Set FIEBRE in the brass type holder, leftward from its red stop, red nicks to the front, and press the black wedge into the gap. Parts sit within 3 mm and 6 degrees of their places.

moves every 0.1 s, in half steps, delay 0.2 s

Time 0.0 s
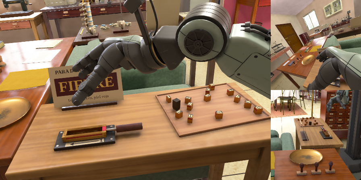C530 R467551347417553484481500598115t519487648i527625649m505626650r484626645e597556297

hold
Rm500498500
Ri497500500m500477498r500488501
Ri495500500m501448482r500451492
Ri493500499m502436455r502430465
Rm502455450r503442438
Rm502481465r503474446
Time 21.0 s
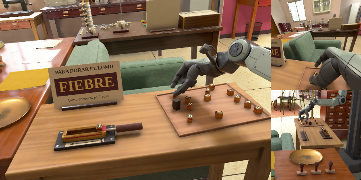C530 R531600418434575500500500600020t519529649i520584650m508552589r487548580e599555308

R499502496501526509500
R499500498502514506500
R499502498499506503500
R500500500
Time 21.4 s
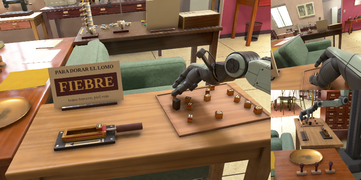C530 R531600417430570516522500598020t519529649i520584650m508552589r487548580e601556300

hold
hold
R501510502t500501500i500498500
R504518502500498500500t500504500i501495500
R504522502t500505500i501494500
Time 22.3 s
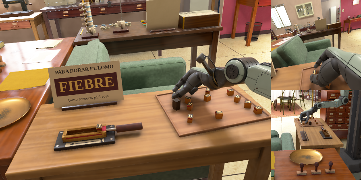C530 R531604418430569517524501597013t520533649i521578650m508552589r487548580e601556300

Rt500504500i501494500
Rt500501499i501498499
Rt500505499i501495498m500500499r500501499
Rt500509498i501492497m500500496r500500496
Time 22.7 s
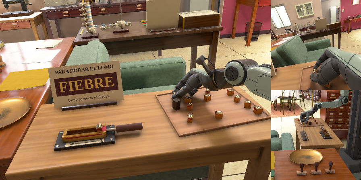C530 R531605418430569517524501597007t520536649i521572651m508552589r487548580e601556300

Rt501510497i501490497
Rt501510497m500500496r500500496
Ri502490497m500500496r500500497
R500492500m500500496r500500497
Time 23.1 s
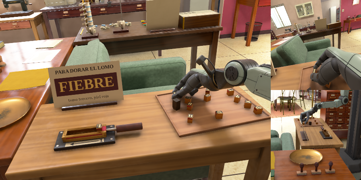C530 R531605418430569517524501597005t520537648i521571650m508552586r487548577e601556300

R500482500m500500496r500501497
R495470496m500500496r500501497
R486462490500498500500
R464458476500496500500m500500497r500501497
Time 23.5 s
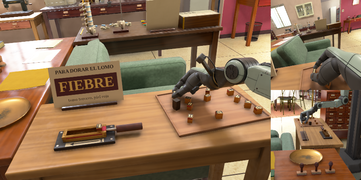C530 R531603418430569517524501597005t520537648i522571650m508552581r487549573e601556299

R442462462500494500500
R419472446500490500500m500501498r500501498
R405482437500488500500i501490497r500501498
R399492431500488500500
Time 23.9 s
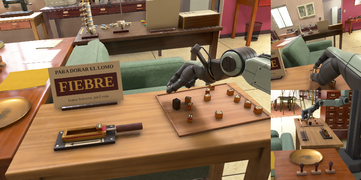C530 R524595413430569515522500598005t520538648i522571650m509552577r487550569e602556298

R397496432498488501500
R397500432498488501500
R397500432498488501500
R398500429498488501500
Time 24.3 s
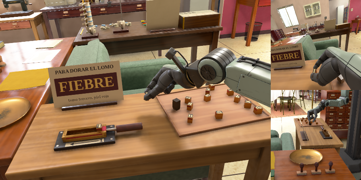C530 R502592398429570509513500599006t520538648i521571650m509553576r487551567e600556299

R399498431501488502500
R404504435500488500500
R410504440498490501500
R435506455498492501500
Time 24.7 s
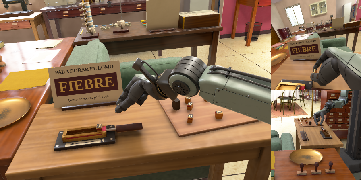C530 R482592384428570504506501600006t520538648i521571650m509553576r487551567e593555302

R458508471500494500500
R480506485
R495504496
hold
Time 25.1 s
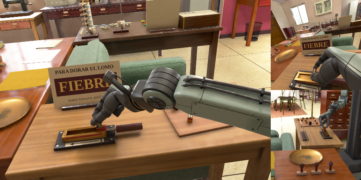C530 R465593372428570500500500600006t520538648i521571650m509553576r487551567e585554304

hold
hold
R499502503497502499500
R499506503
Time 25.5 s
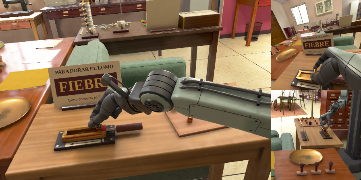C530 R463594371428569499499500600006t520538648i521571650m509553576r487551567e585554304

R499512503498502501500
R501518502
R500518500
R502516499
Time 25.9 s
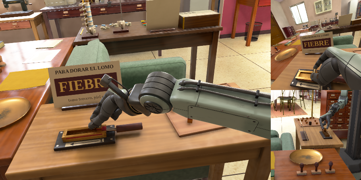C530 R463596372428569499501502600006t520538648i521571650m509553576r487551567e584554304

R503512501t502510498m500501499r500501500
R503510501
R503508501
R503504501
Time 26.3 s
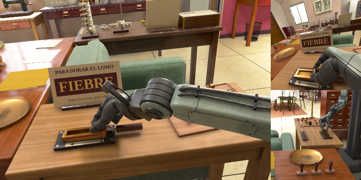C530 R463600372428569499501502600006t520537648i521571650m509554576r487552567e584554304

hold
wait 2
R503502501t501505499i501495499
Rt500501500i500501500
Rt500499500
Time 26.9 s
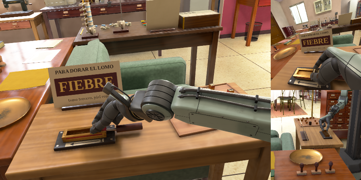C530 R464600372428569499501502600006t520537649i521571650m509554575r487552567e585554304

hold
R500500500t500499500i499501500
R500498500i499502500
R500492500t500496500i499506500m500500501r500500501
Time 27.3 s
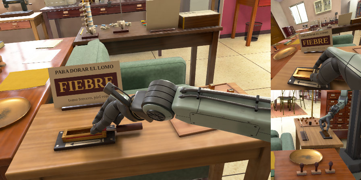C530 R464600372428569499501502600009t520535649i522572650m509554575r487552567e585554304

R500482500t500492500i499511500m500500502r500498505
R503474501500498500500t500494500m500497506r500499506
R508468504499494498500m499498509r500499506
R522472511499486496500m499500507r500499506
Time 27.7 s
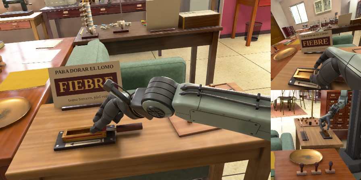C530 R464599372428569499501502600016t520531649i521578650m509554576r487551569e585554304

R535476519501478494500m500500503r500498505
R546484524503474493500t500501500m500500503r500498504
R547490526503472493500m500500503
R546496524503470493500r500500502
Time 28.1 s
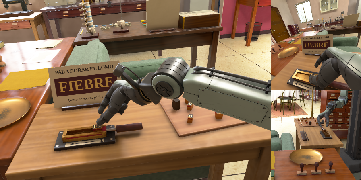C530 R470592375431572490488502599021t520528649i520584650m508552585r487549578e588555304

R546498524503470493500m500500503
R549498525504470492500
R553498527506468491500
R555498527506464491500
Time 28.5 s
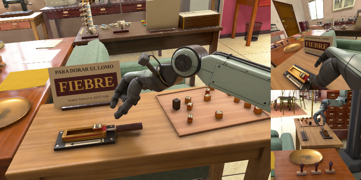C530 R481591379438576477467501594020t520529649i520584650m508552588r487548580e592555305

R558498528504462492500
R563498532507460493500
R572500533509454492500
R577498537510450490500
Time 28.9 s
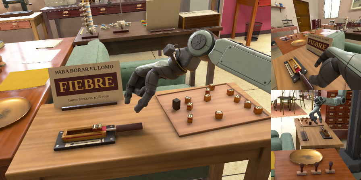C530 R494591385451580466442500582020t520529649i520584650m508552589r487548580e592554311

R586498540513446491500
R594498545515440490500
R599498546516436491500
R602500546517436493500
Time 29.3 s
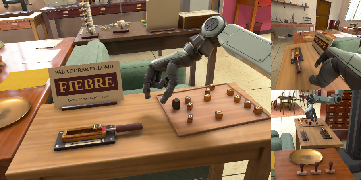C530 R510591392468585459419498558020t520529649i520584650m508552589r487548580e591551323

R603504543518436495500
R603510541519436496500
R599518538518438498500
R594522537517442500500
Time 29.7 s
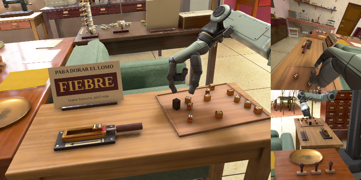C530 R536592402493592463400496508020t520529649i520584650m508552589r487548580e592544341

R575524531513454501500
R552526520507468500500
R528522510505482497500
R509514503503492498500
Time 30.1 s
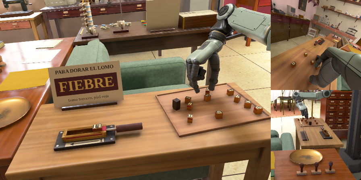C530 R555597410503596472405494470020t520529649i520584650m508552589r487548580e594536354

R500508500
hold
hold
R499508503t500502500i500498500
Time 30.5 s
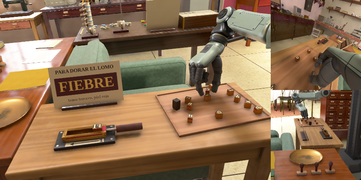C530 R558599411505596474407495464020t520529649i520584650m508552589r487548580e594534357

R499518503t499505500i500495500
R501520502t499505500i500494500
R500520500t499505500i500494500
R500512500t500505500i501494500
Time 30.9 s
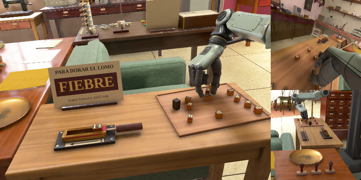C530 R558602411506596474407496464015t520532649i520581650m508552589r487548580e594533358

R500504500t500505500i501494500
R500502500t500505500i500494500
Rt500505500i500497500
Rt500503499i500496499r500500499
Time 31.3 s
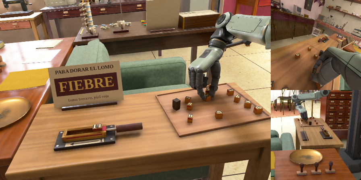C530 R558604411506596474407496464007t519537649i521575650m508552589r487548580e594533359

Rt501507497i501492497m500500497r500500497
Rt501510496i502489496m500500496r500500496
Rr500500496
Rt501511497m500500496r500500497
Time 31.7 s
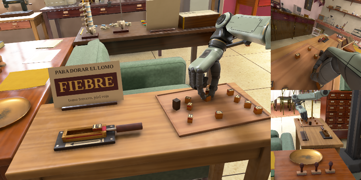C530 R558604411506596474407496464005t519538649i521573650m508552588r487549578e594533359

R500498500m500500496r500500497
R500490500m500500496r500500497
R499482498m500500496r500501497
R493470497500504500500m500500496r500501497
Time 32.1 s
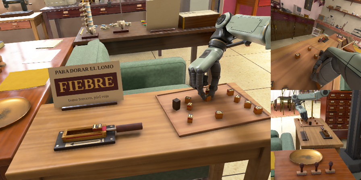C530 R558604411506596474407496464004t519539648i521572650m508552583r487549574e594533359

R484462494500510500500
R460460484500522500500m500501497r500501497
R437464473500536500500
R417474465500548500500
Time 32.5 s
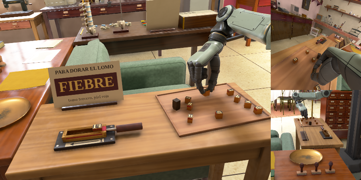C530 R556598411505597475406496468004t519539648i521572650m508552579r487550571e594535356

R401484459498556501500m500501499r500502499
R393490454498562501500
R392496453500564500500
R394500452501562502500
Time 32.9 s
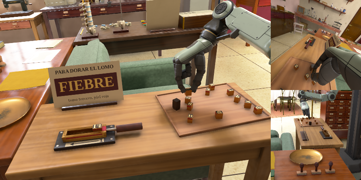C530 R535592402495597474400497507005t519539648i521572650m508554576r487552568e592545340

R402500456501556504500
R410500460501552502500
R415500464501550502500
R419502466501546502500
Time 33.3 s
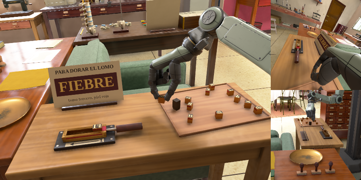C530 R513591393485596479413497549005t519539648i521572650m508554576r487552568e590552321

R424502467501544502500
R426500466501542502500
R426500466501542502500
R425500469501542502500
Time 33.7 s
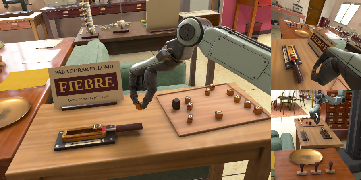C530 R495592386478596485435497576005t519539648i521572650m508554576r487552568e588553312

R425500469500540500500
R427500468500540500500
R426500466500542500500
R423502466500544500500
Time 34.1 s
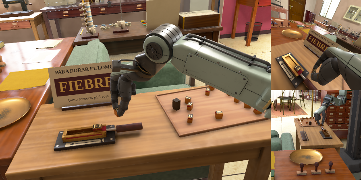C530 R478592379475596493461497592005t519539648i521572650m508554576r487552568e581552310

R430504468503540501500
R444506475502532499500
R463506484500522500500
R483502492
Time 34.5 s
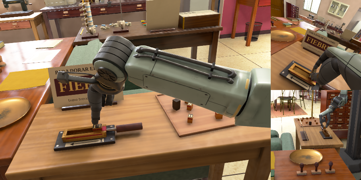C530 R463593372474597502491496600005t519539648i521572650m508554576r487552568e566548310

R498502497
hold
hold
hold
